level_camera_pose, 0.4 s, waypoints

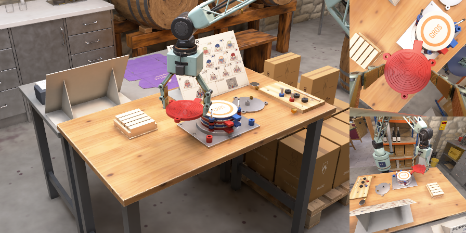R 25 761 1436, -1 100 0, 93 1 -37, 155. Camera 899, -1 48 88, 100 2 0
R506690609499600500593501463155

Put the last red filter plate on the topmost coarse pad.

R516690617500600500559500419140
